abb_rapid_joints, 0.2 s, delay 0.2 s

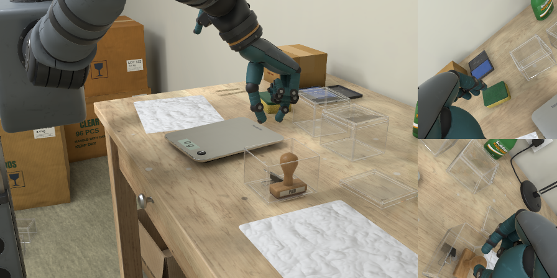R joints -13 125 19 128 85 -61 57, 396 -277 1016, -10 -19 -98, 99 -7 -9, 8, tips 16 29 124, 16 62 124, 6 43 74, -10 40 66, -22 39 59. L joints 108 28 -72 104 -105 102 -108, 449 45 1115, 0 0 -100, -100 0 0, 96, tips 15 12 123, 21 -106 124, 4 -106 125, -13 -107 122, -28 -104 102. Torso joints 694. Camera -19 -990 1311, 36 85 -38, 92 -39 -2
T_ROB_R: MoveAbsJ [-13.0,124.8,19.4,127.6,85.3,-60.9,56.6], vmax, fine, tool0;
T_ROB_R: g_MoveTo 8.2;
T_ROB_R: Set_thumb [15.6,29.3,123.6];
T_ROB_R: Set_index [16.1,61.7,124.3];
T_ROB_R: Set_middle [6.0,43.4,74.4];
T_ROB_R: Set_ring [-10.1,40.1,65.9];
T_ROB_R: Set_little [-21.6,38.7,59.3];
T_ROB_L: MoveAbsJ [107.8,27.6,-72.4,104.2,-104.8,102.0,-107.6], vmax, fine, tool0;
T_ROB_L: g_MoveTo 96.0;
T_ROB_L: Set_thumb [15.0,12.0,123.1];
T_ROB_L: Set_index [21.1,-105.6,124.2];
T_ROB_L: Set_middle [3.9,-106.2,125.3];
T_ROB_L: Set_ring [-12.6,-106.9,121.5];
T_ROB_L: Set_little [-28.2,-104.4,102.2];
Set_torso [694.4];

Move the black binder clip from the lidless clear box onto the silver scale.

T_ROB_R: MoveAbsJ [-16.9,125.9,19.3,128.4,80.8,-58.6,61.0], vmax, fine, tool0;
T_ROB_R: g_MoveTo 11.4;
T_ROB_R: Set_thumb [14.9,28.0,124.3];
T_ROB_R: Set_index [14.9,65.8,124.8];
T_ROB_R: Set_middle [6.0,43.5,74.4];
T_ROB_R: Set_ring [-10.1,40.6,66.1];
T_ROB_R: Set_little [-20.6,38.7,59.4];
